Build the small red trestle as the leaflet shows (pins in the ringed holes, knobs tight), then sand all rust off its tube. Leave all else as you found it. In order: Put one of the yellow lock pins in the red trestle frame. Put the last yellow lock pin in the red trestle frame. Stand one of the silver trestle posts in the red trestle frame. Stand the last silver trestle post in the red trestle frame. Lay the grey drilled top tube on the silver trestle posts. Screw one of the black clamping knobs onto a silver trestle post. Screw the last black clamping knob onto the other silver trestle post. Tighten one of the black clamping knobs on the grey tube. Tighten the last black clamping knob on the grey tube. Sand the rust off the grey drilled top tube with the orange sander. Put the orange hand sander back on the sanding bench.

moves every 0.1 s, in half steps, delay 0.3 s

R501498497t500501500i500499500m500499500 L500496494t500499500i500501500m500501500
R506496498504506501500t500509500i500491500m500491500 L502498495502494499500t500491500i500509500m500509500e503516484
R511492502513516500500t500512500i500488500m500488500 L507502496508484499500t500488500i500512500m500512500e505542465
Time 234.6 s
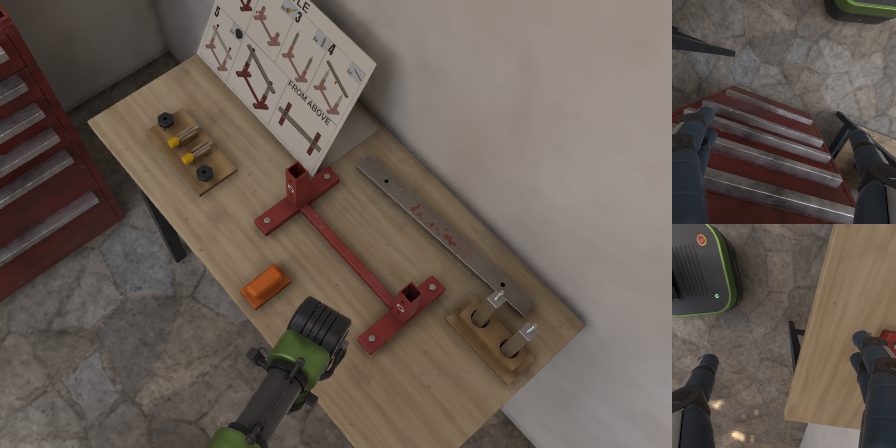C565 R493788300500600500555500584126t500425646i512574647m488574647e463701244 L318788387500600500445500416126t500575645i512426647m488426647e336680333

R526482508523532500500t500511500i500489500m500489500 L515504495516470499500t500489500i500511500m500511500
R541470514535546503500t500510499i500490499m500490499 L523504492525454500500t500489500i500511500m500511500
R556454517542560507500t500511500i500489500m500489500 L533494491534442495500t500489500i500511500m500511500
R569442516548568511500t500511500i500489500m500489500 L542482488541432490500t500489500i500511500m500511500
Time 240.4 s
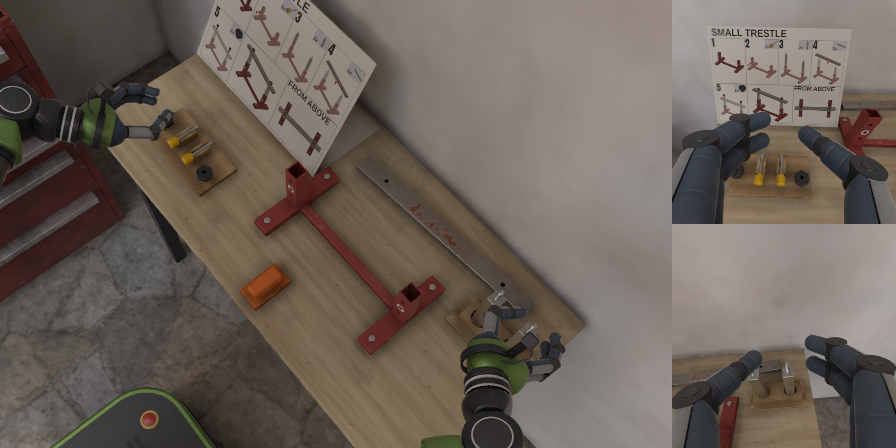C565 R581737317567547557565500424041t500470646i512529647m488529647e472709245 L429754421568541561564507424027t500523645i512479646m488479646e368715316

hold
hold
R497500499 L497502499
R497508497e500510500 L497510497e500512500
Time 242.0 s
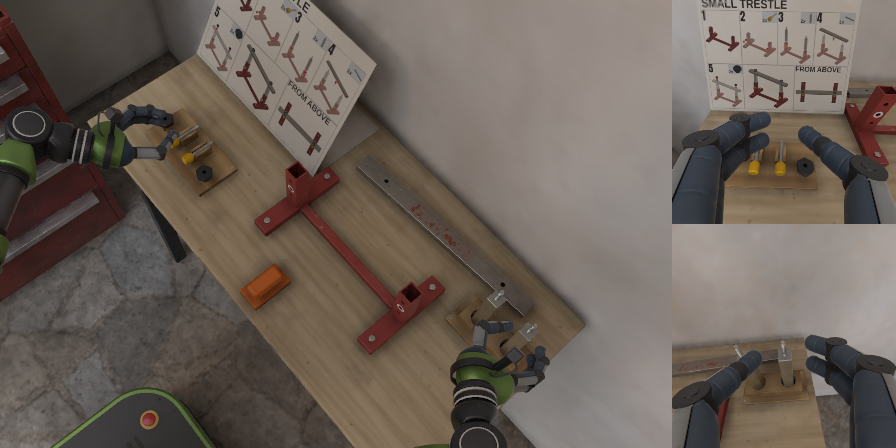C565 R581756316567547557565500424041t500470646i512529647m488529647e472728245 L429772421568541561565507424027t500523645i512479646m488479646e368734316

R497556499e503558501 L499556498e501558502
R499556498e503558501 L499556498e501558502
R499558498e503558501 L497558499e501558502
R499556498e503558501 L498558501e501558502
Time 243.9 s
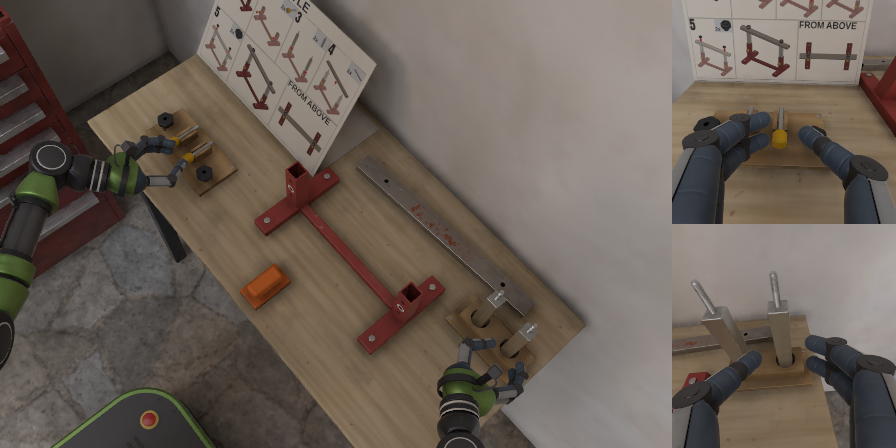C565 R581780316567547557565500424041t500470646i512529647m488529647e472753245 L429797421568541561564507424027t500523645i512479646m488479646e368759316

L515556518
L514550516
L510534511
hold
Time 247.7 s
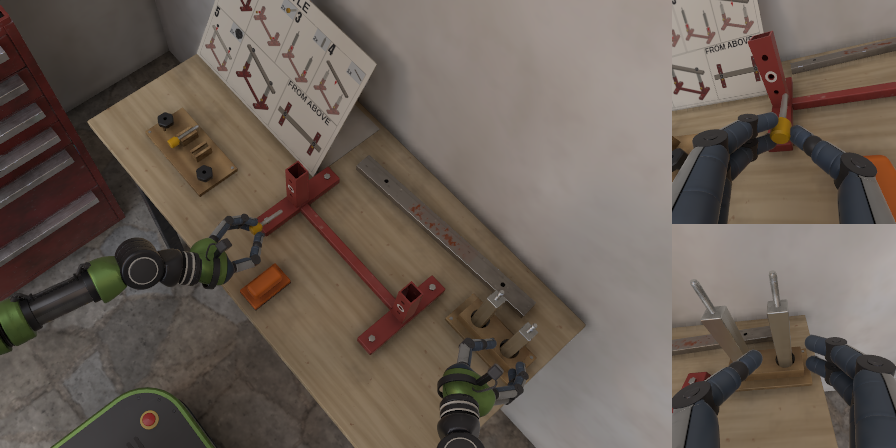C565 R581781316567547557565500424041t500470646i512529647m488529647e472753245 L475797376561535571562534430009t500513644i512486646m488486646e353757313

L599494381515500507500
L599494383516500509500
L600494385516500509500
L598496386516500509500
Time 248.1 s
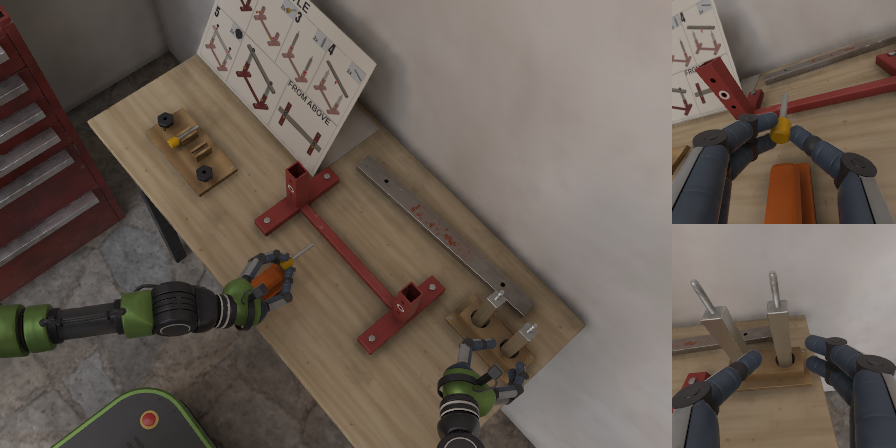C565 R581781316567547557565500424041t500470646i512529647m488529647e472753245 L491797358560531574561543433009t500513644i512486646m488486646e363759319

L598496386516500509500
L600496396513500506500
L604494414
L592496449
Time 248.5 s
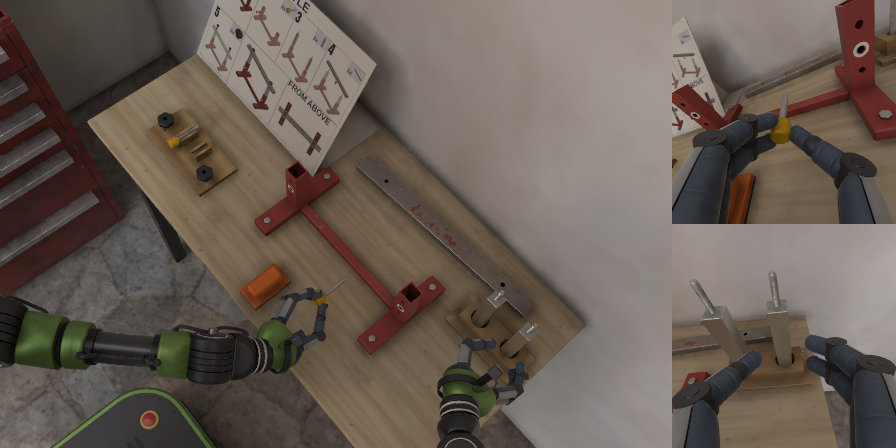C565 R581781316567547557565500424041t500470646i512529647m488529647e472753245 L506797340558527577558552437009t500513644i512486646m488486646e381758318

L573496485
L547498507
hold
hold
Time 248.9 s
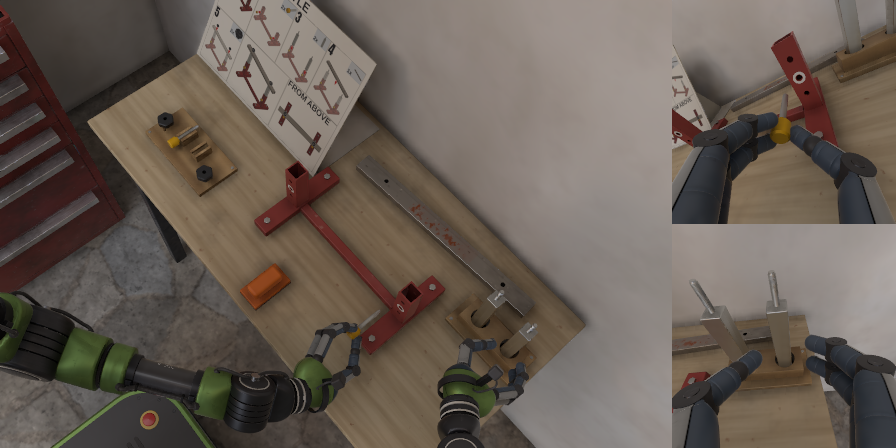C565 R581781316567547557565500424041t500470646i512529647m488529647e472753245 L522796328557524578558556440009t500513644i512486646m488486646e398754313

hold
hold
hold
L500498500
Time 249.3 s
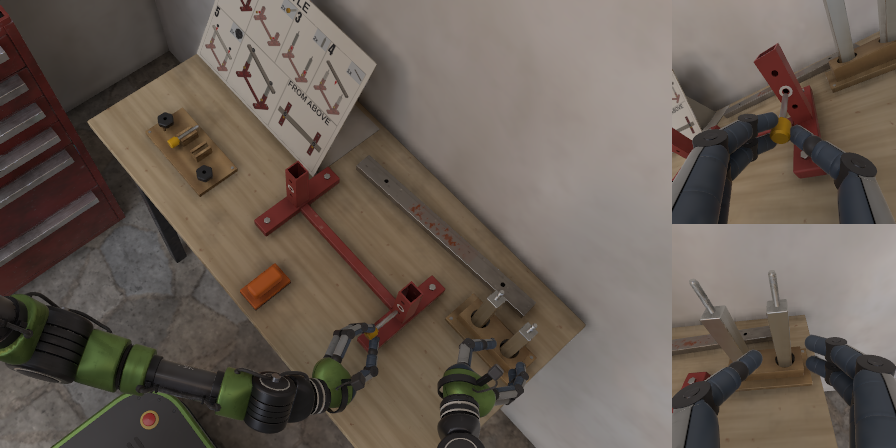C565 R581781316567547557565500424041t500470646i512529647m488529647e472753245 L526796329557525578557556440009t500513644i512486646m488486646e401753313

L501498504498500501500
L504498505499498503500
L504498505
L506498504
L506498506500498500500t500487495i500515494
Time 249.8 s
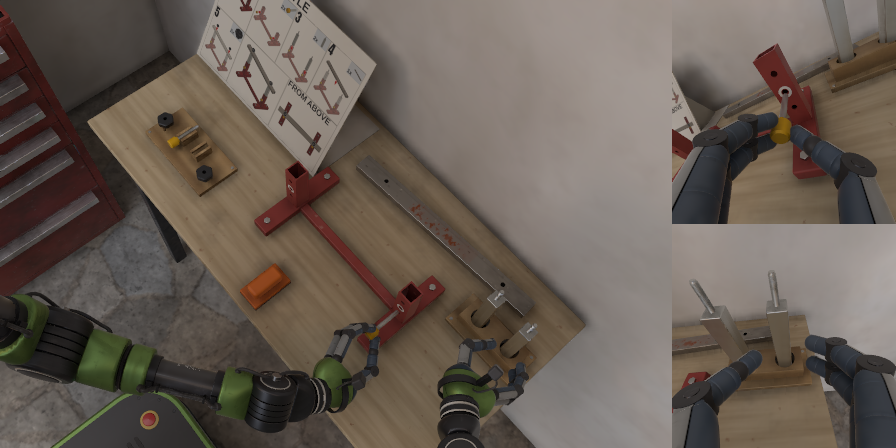C565 R581781316567547557565500424041t500470646i512529647m488529647e472753245 L527796329557525578557556440009t500513644i512486646m488486646e402753313

L508498510
L508498510
L508498512
L508498510
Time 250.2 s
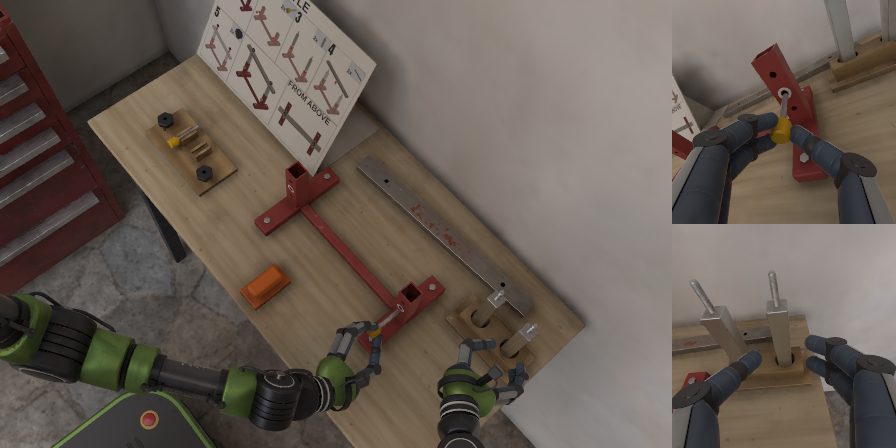C565 R581781316567547557565500424041t500470646i512529647m488529647e472753245 L528796330556526578557556440009t500513644i512486646m488487646e404752313

L508498510
L510498509
L510498509
L510498511
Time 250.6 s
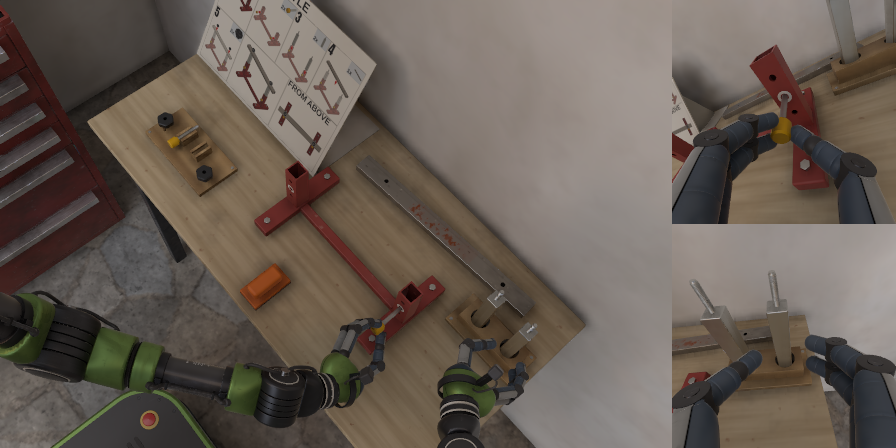C565 R581781316567547557565500424041t500470646i512529647m488529647e472753245 L529796332556526579558556440009t500513645i512486646m488487646e405751313

L508498510
L508498510
L508498510
L510498509
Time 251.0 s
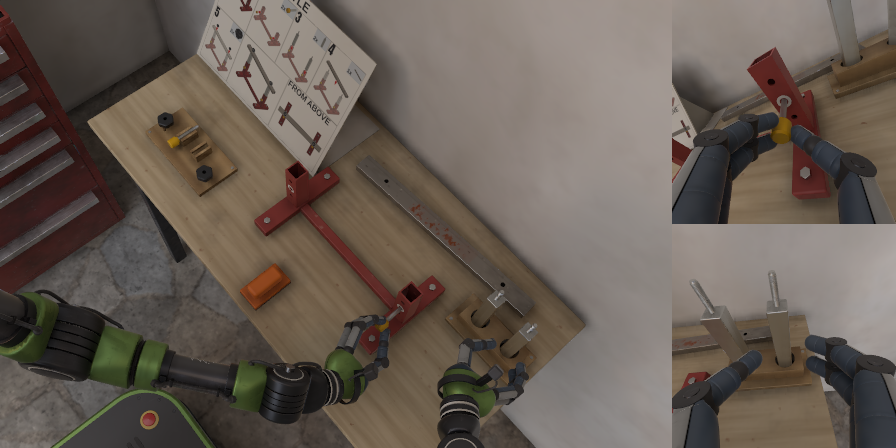C565 R581781316567547557565500424041t500470646i512529647m488529647e472753245 L531796333556526579558556440009t500513645i512486646m488487646e407751313

L510498511
L510498511
L508498512
L508498510
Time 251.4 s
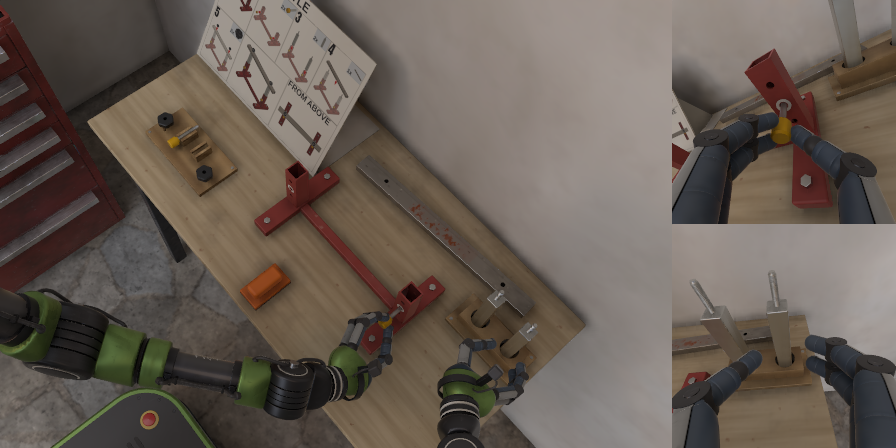C565 R581781316567547557565500424041t500470646i512529647m488529647e472753245 L533796334556526579558556440009t500513645i512486646m488487646e409750314

L508498510
L508498510
L510498509
L510498509
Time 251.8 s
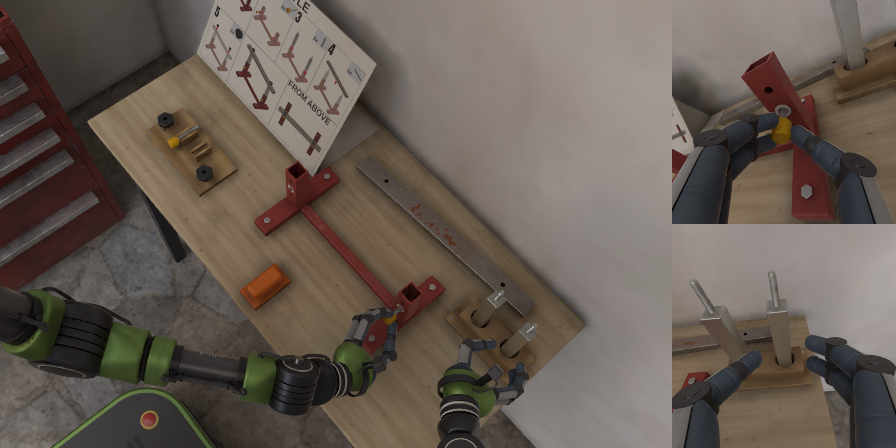C565 R581781316567547557565500424041t500470646i512529647m488529647e472753245 L535796336556526579558556440009t500513645i512486646m488487646e411749314

L510498509
L508498510
L508498510
L508498512
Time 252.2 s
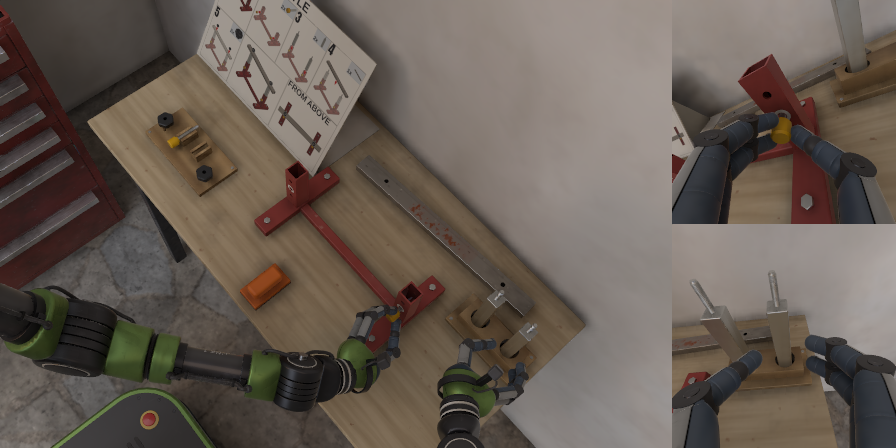C565 R581781316567547557565500424041t500470646i512529647m488529647e472753245 L537796338556526579558556440009t500513645i512486646m488487646e412748314

hold
L504498507
hold
hold
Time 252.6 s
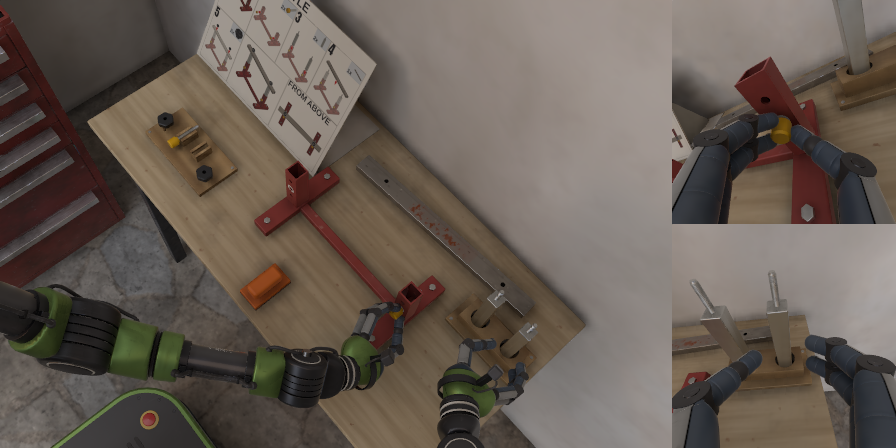C565 R581780316567547557565500424041t500470646i512529647m488529647e472753245 L538796339556526579558556440009t500513645i512486646m488487646e414747315

L498500501
hold
hold
L499498503
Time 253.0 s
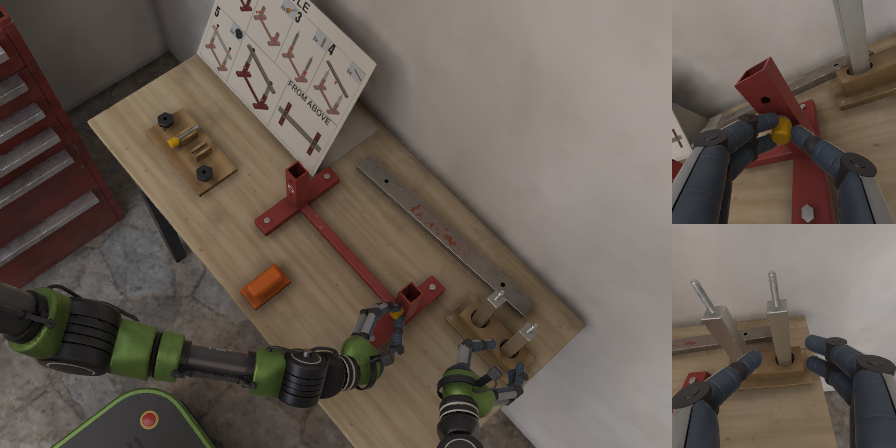C565 R581780316567547557565500424041t500470646i512529647m488529647e472753245 L538796339556526579558556441009t500513645i512487646m488487646e414747315

hold
hold
L498498501
hold
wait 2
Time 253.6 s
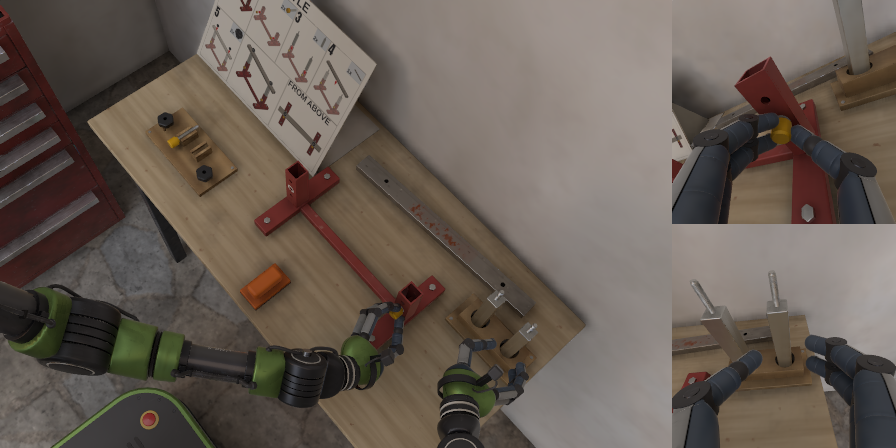C565 R581781316567547557565500424041t500470646i512529647m488529647e472753245 L538796339556526579558556440009t500513645i512487646m488487646e414747315

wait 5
Lt500492497i500509497m500507497
Lt500499500i500502500m500501500
Lt500501500i500499500m500499500
Lt500502500i500498500m500498500
Lt500503500i500496500m500497500
Lt500506500i500494500m500494500
Lt500506500i500493500m500494500
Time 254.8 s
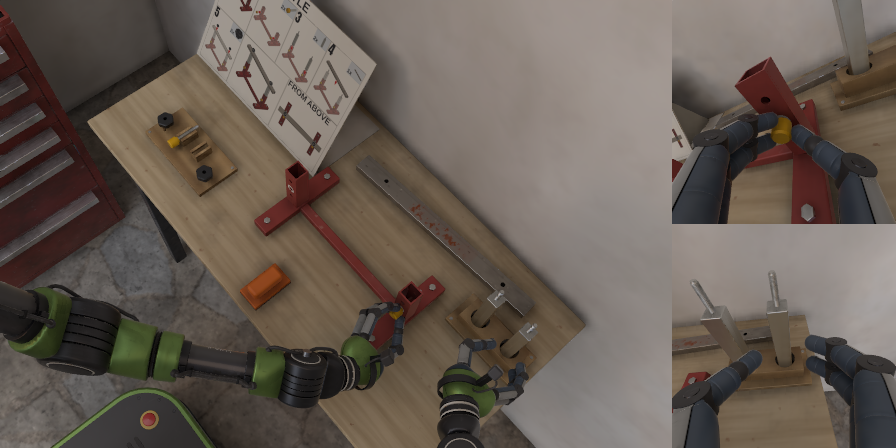C565 R581781316567547557565500424041t500470646i512529647m488529647e472753245 L538796339556526579558556440013t500515645i512485646m488485646e414747315

Li500493500
L498498501i500494500m500498500
Li500496501
Li500497501
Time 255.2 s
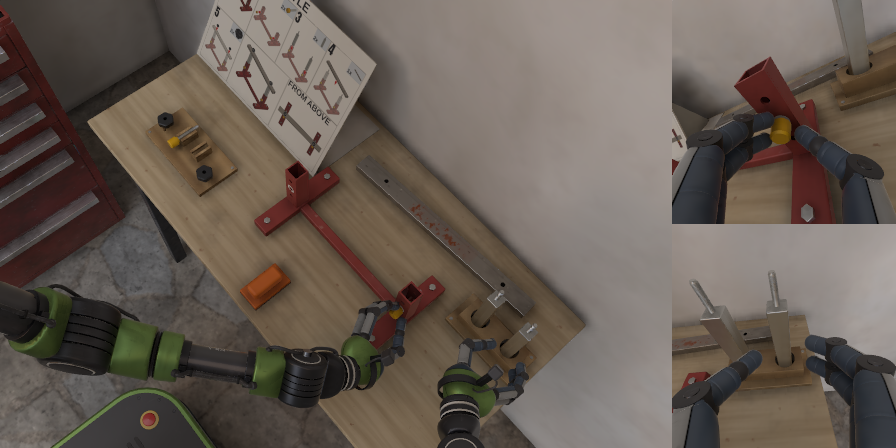C565 R581781316567547557565500424041t500470646i512529647m488529647e472753245 L538796339556526579558556440024t500521645i512480646m488480646e414747315

Li500498501
L492496494i500499501
L477494483
L455490469i500501500
L425486454i500503500
L397484459497500499500
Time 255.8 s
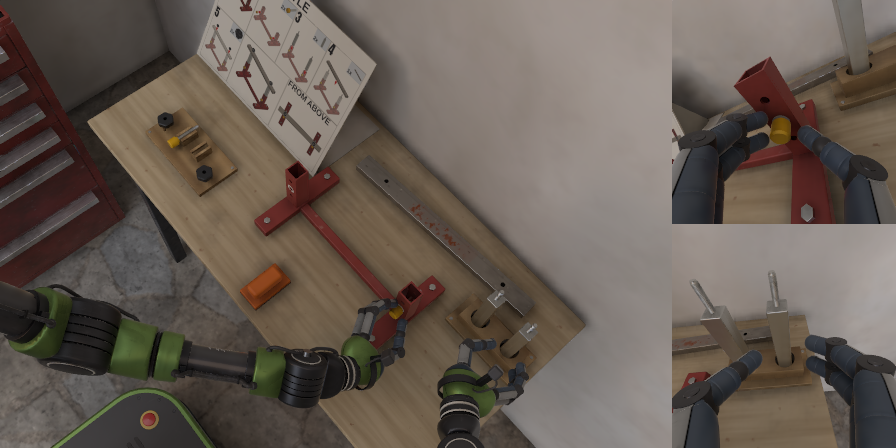C565 R581781316567547557565500424041t500470646i512529647m488529647e472753245 L538796338556526579558556440028t500522645i512475647m488479646e413748314

L378484489494500496500
L371488530489500493500
L374492569487500492500
L378496593486500490500
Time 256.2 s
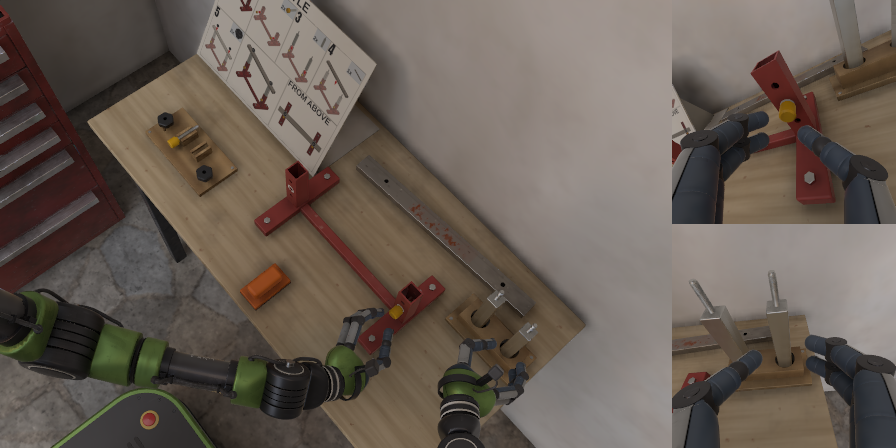C565 R581781316567547557565500424041t500470646i512529647m488529647e472753245 L527794332556527578557555440027t500522645i512478647m488479646e399754314

L383498604486500490500
L385498607486500490500
L385498607485500488500
L385498607487500487500
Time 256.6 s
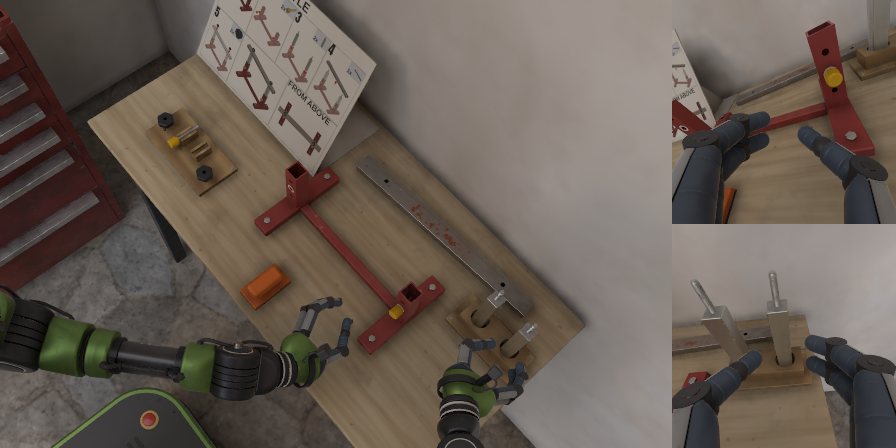C565 R581781316567547557565500424041t500470646i512529647m488529647e472753245 L508794342558530576559549436027t500522645i512478647m488479646e377759319

L385500607487498487500
L385500607486498490500
L385500607486498490500
L387498607486500490500
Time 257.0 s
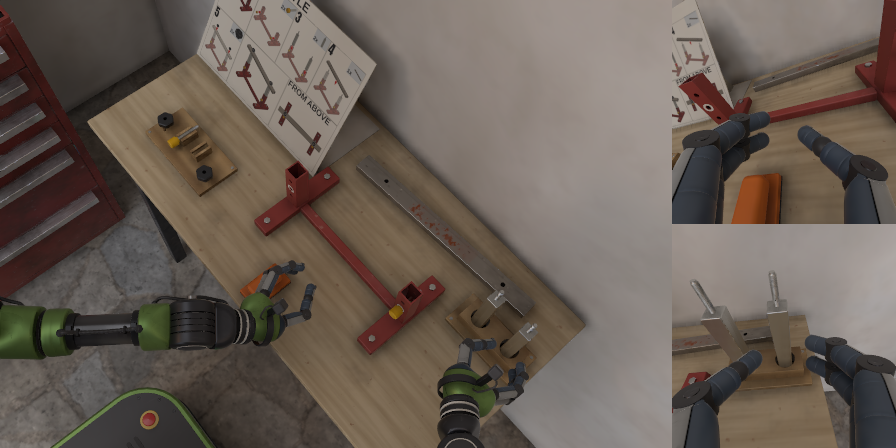C565 R581781316567547557565500424041t500470646i512529647m488529647e472753245 L491794359560533573561540431027t500522645i512478647m488479646e360758318

L387498607485500488500
L388496606487500487500
L388496606487500487500
L388496606487500487500
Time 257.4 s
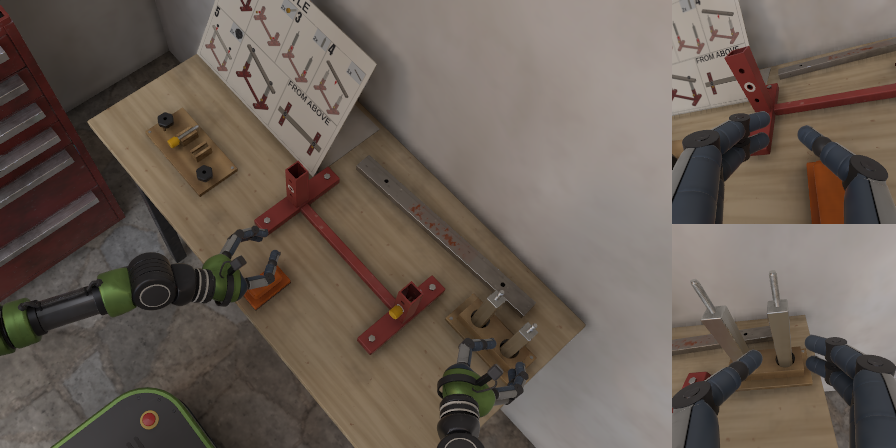C565 R581781316567547557565500424041t500470646i512529647m488529647e472753245 L474795376561537570563532429027t500522645i512478647m488479646e351757310

L387498607485500488500
L387498607485500488500
L387498607486500490500
L387498607486500490500
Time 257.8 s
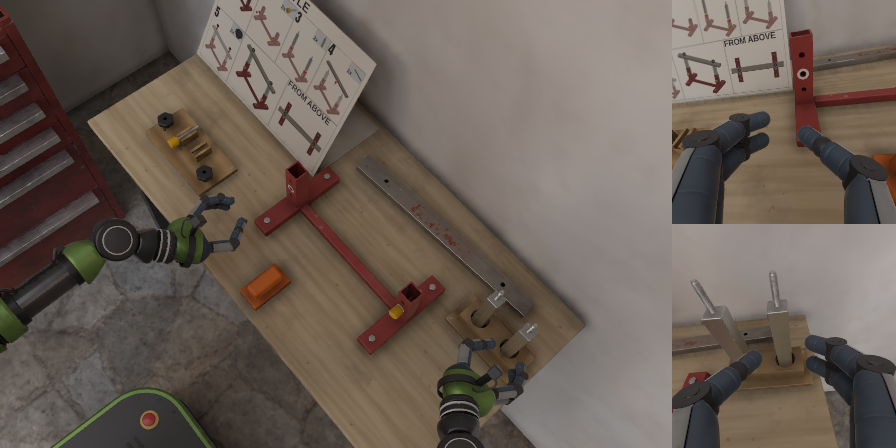C565 R581781316567547557565500424041t500470646i512529647m488529647e472753245 L457795392564538567564522426027t500522645i512478647m488479646e356756302

L385500607487498492500
L387502607487498492500
L390502604
L399502594
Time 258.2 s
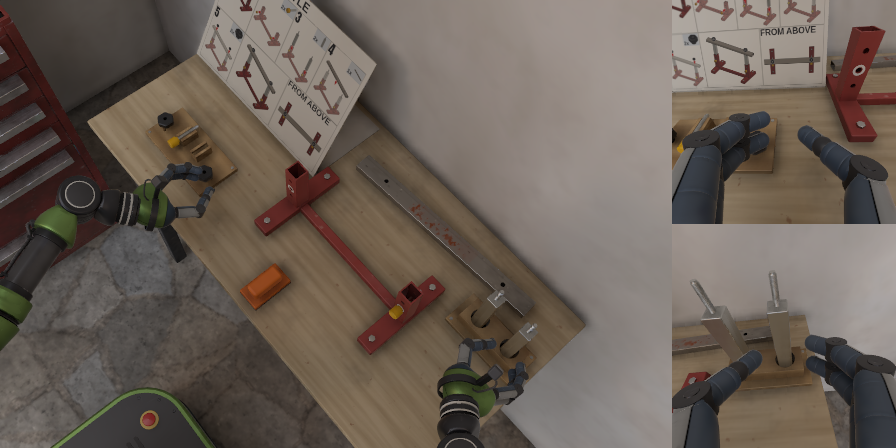C565 R581781316567547557565500424041t500470646i512529647m488529647e472753245 L440794409567539563564512424027t500522645i512478647m488479646e365758307

L419502577
L441502556
L464500531
hold
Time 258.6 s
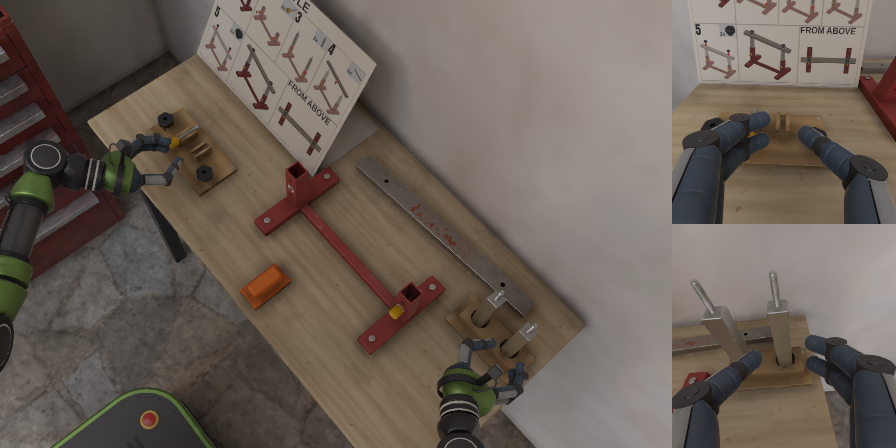C565 R581781316567547557565500424041t500470646i512529647m488529647e472753245 L424795424568540562565507424027t500522645i512478647m488479646e369759319

L493498504
hold
hold
L506516504
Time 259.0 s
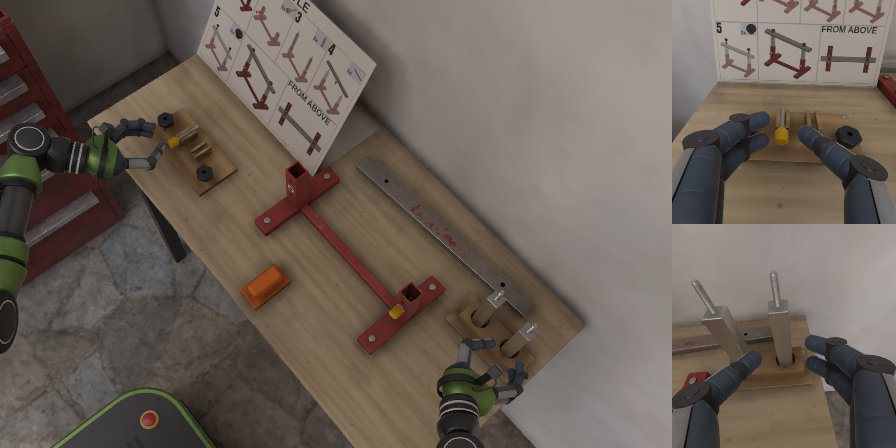C565 R581780316567547557565500424041t500470646i512529647m488529647e472753245 L418795430568540562565507424027t500522645i512478647m488479646e369759323

L512532511
L521554518
L527564523
L525564523
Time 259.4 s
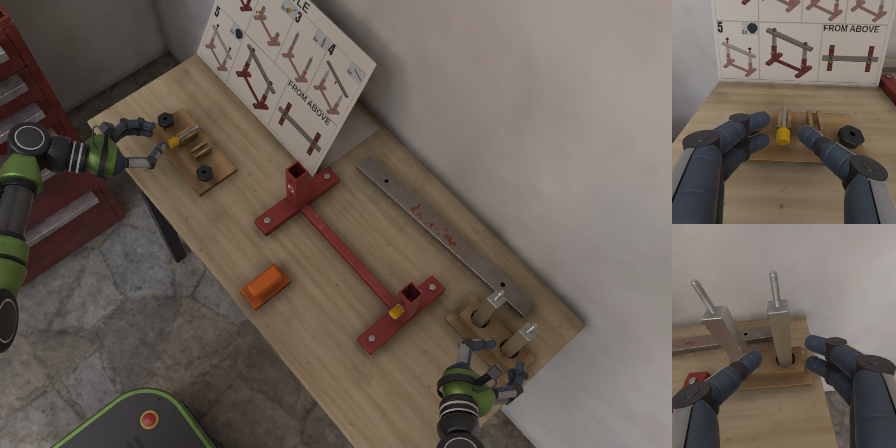C565 R581780316567547557565500424041t500470646i512529647m488529647e472753245 L419797431567541562565507425027t500522645i512478647m488479646e369759324

L521554518
L513534513
hold
hold
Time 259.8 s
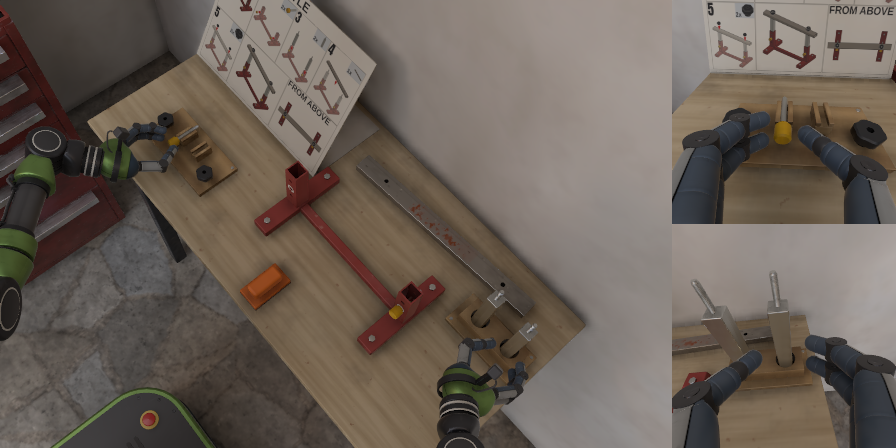C565 R581781316567547557565500424041t500470646i512529647m488529647e472753245 L423806434567540562565507424027t500522645i512478647m488479646e369758330

hold
L499500498
hold
Lt500497500i500505499m500504500
Lt500496500
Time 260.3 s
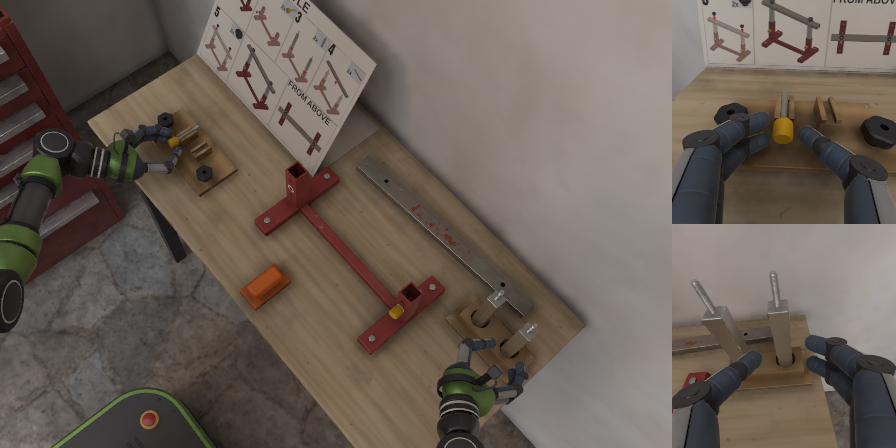C565 R581780316567547557565500424041t500470646i512529647m488529647e472753245 L424809435567541562565507425027t500522645i512478647m488479646e369758332

Li500505500m500505500
Lt500496500i500504500m500505500
Lt500496500i500504500m500505500
Lt500496500i500505500m500505500
Lt500501500i500505500m500505500
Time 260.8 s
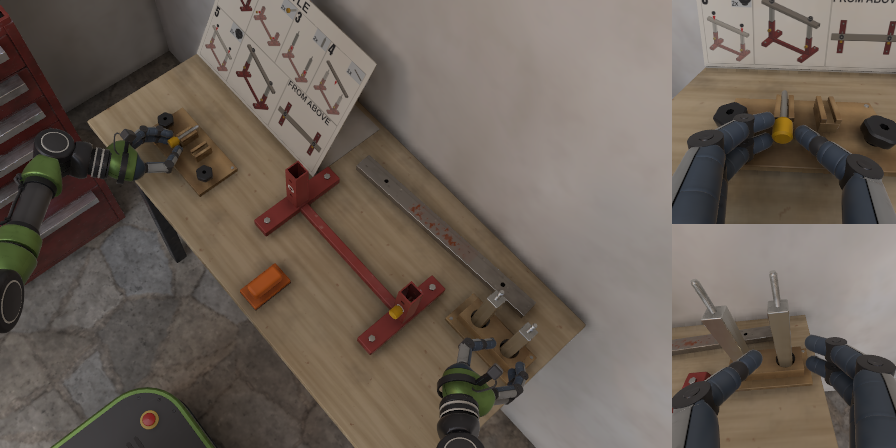C565 R581780316567547557565500424041t500470646i512529647m488529647e472753245 L424809435567541562565507425017t500518645i512483647m488484646e370758332

Lt500497499i500502499m500502499
Lt500490496i500506497m500506497
Lt500483493i500510496m500509496
L499496498t500483493i500512495m500511495
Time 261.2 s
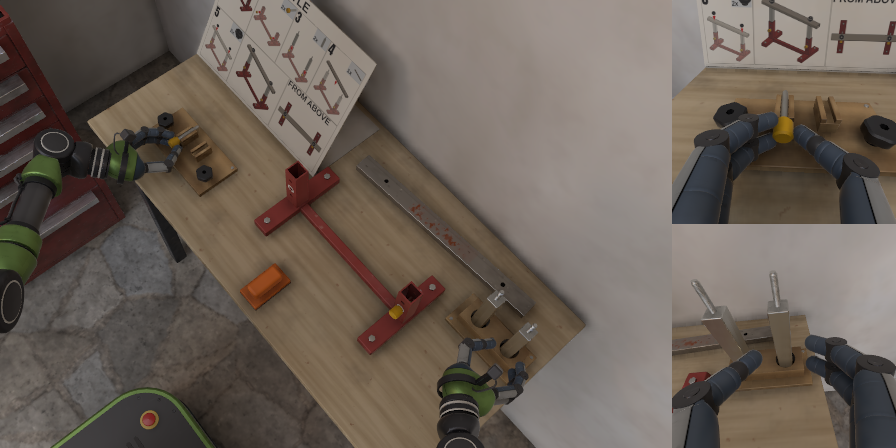C565 R581780316567547557565500424041t500470646i512529647m488529647e472753245 L424809435567541562565507425013t500518645i512486647m488487647e370758332

L499478498m500512495
L502456495i500513495
L521438474502500499500t500486494
L544430449
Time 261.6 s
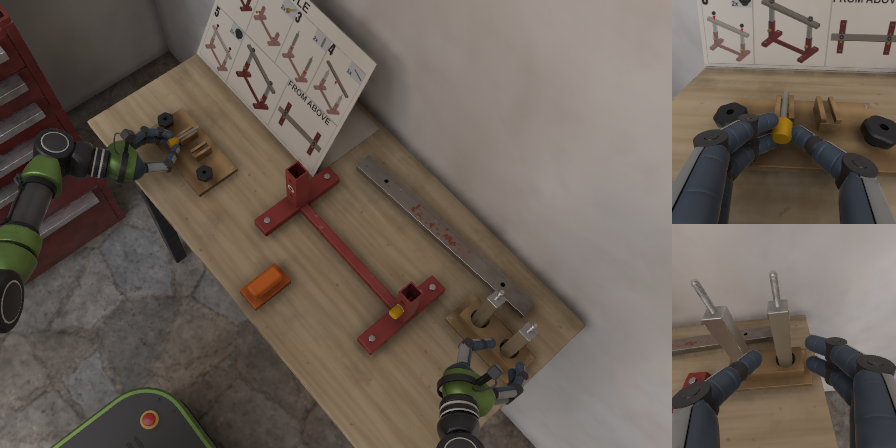C565 R581781316567547557565500424041t500470646i512529647m488529647e472753245 L424808435567541562565507425010t500514644i512486646m488488646e369758331

L569446419503500497500
L588464398504500494500
L596482386504500494500
L601490381504500494500
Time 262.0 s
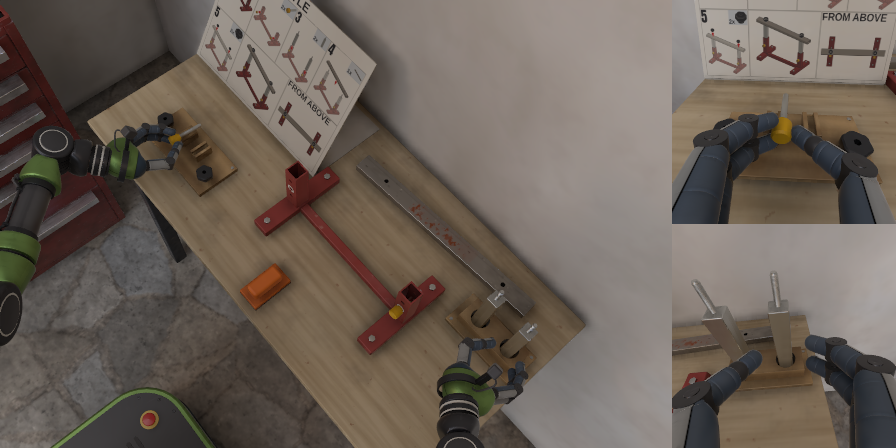C565 R581780316567547557565500424041t500470646i512529647m488529647e472753245 L429799429567540562565507425010t500514644i512486646m488488646e369759323

L601492381504500494500
L601494381506500494500
L601494381506500494500
L601496383504500494500
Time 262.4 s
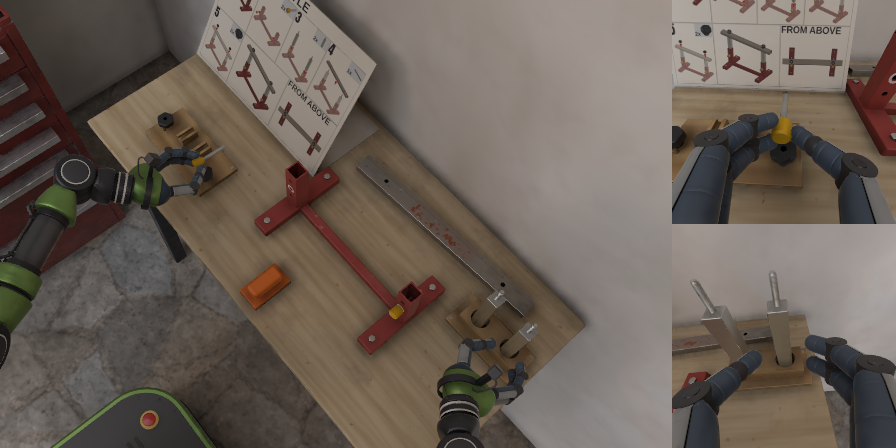C565 R581781316567547557565500424041t500470646i512529647m488529647e472753245 L445797412568538563566507425010t500514644i512486646m488488646e365758310

L606496396504500494500
L604496416502500495500
L593496455
L571496490
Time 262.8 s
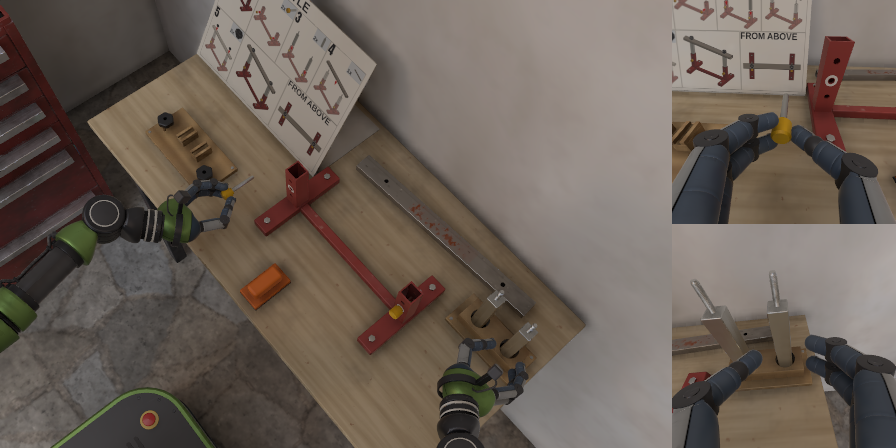C565 R581781316567547557565500424041t500470646i512529647m488529647e472753245 L460796394568534565567508426010t500514644i512486646m488488646e357757305

L545498508
hold
hold
hold
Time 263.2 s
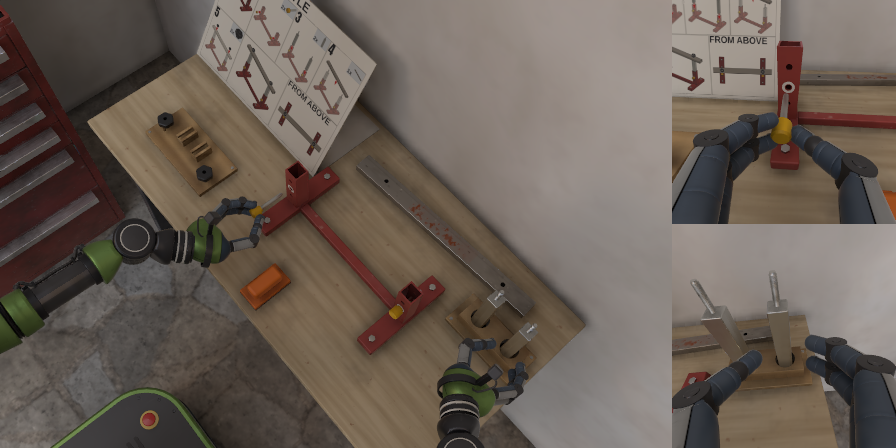C565 R581781316567547557565500424041t500470646i512529647m488529647e472753245 L473796389568533565567507426010t500514644i512486646m488488646e359758311

hold
hold
hold
L501498504498498501500
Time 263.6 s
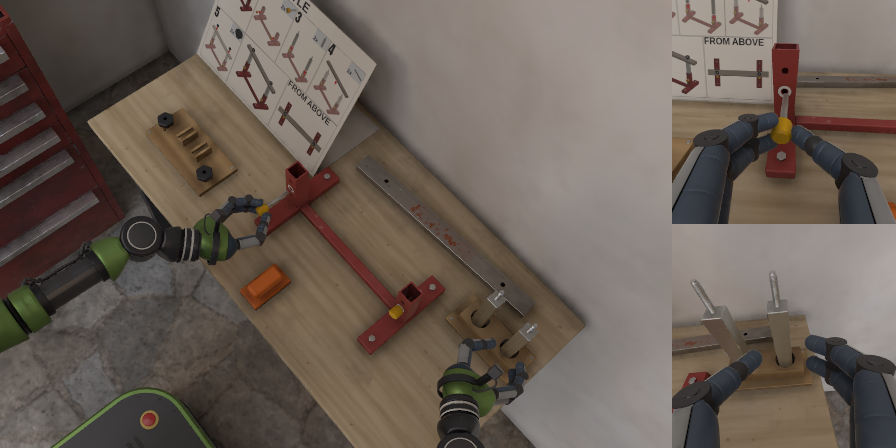C565 R581780316567547557565500424041t500470646i512529647m488529647e472753245 L474796390569533565567507426010t500514644i512486646m488488646e359758312

L504498507497494503500
L507498508
L510498509
L510498509
L510498509
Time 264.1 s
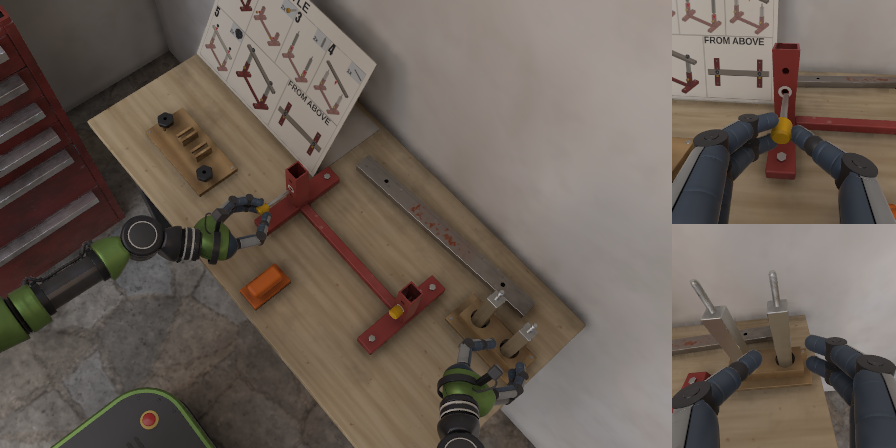C565 R581781316567547557565500424041t500470646i512529647m488529647e472753245 L475796390567534566568507427010t500514644i512486646m488488646e360758312

L510498509
L510498509
L510500509
L508500510
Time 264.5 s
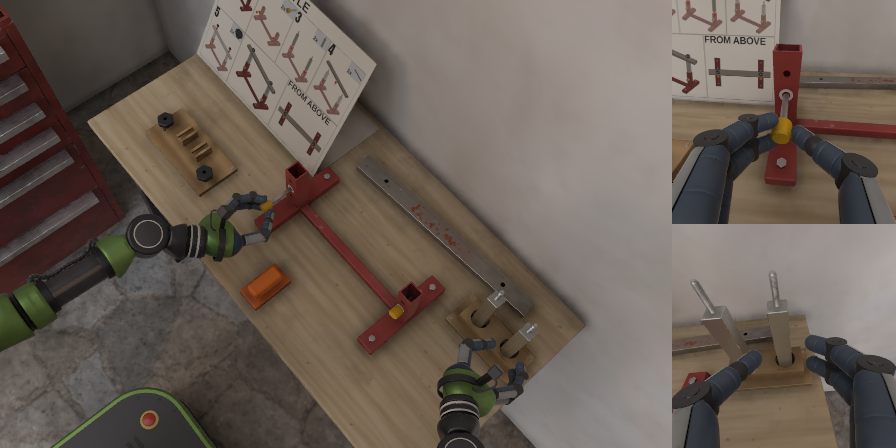C565 R581781316567547557565500424041t500470646i512529647m488529647e472753245 L476796392566535566569507428010t500514644i512486646m488488646e362758314

L508500510i500514494
L510498509
L510498509
L510498509
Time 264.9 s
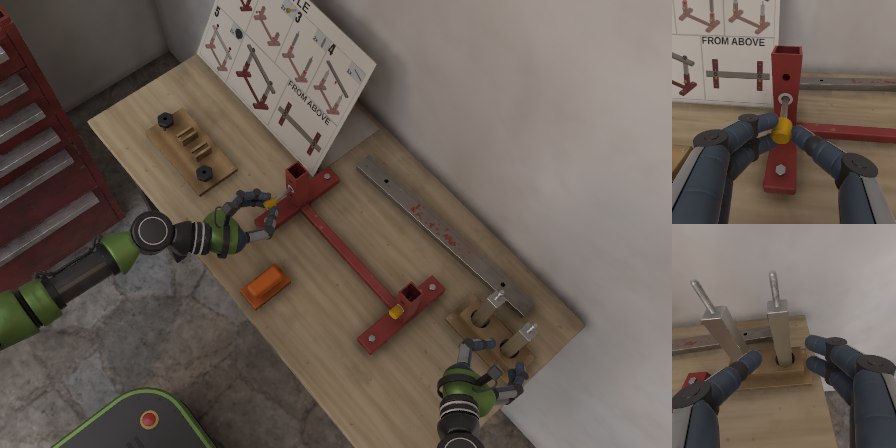C565 R581781316567547557565500424041t500470646i512529647m488529647e472753245 L478796393566535566569507428010t500514644i512486646m488488646e363759315

L510498509
L510498509
L510498509
L510498509
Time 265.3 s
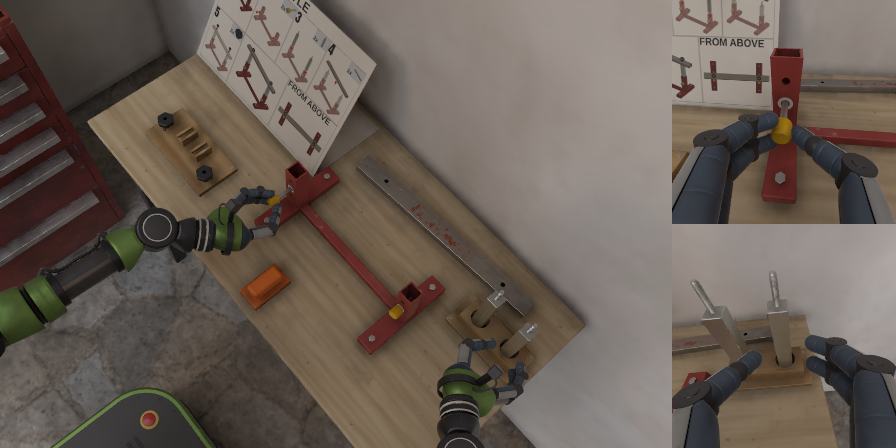C565 R581781316567547557565500424041t500470646i512529647m488529647e472753245 L480796395566535566569507428010t500514644i512486646m488488646e365759317

L510500509
L510500509
L509500508
L510498509
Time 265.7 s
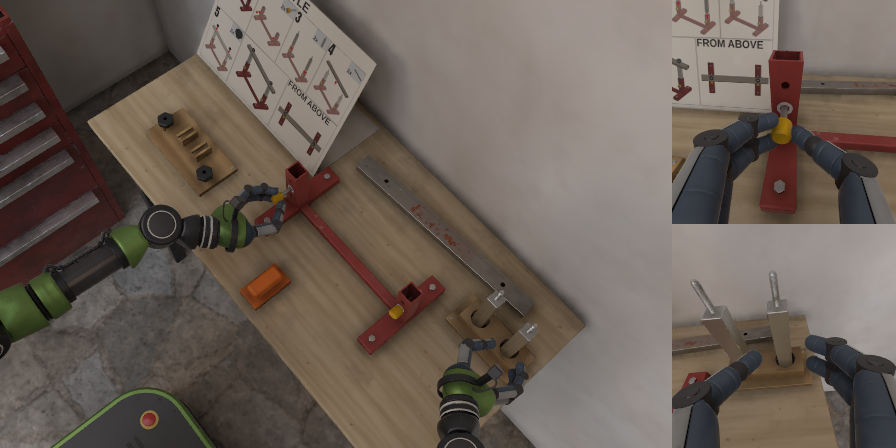C565 R581781316567547557565500424041t500470646i512529647m488529647e472753245 L482795397566534566569507428010t500514644i512486646m488488646e367759318

L510498509
L510498509
L510498509
L510498509
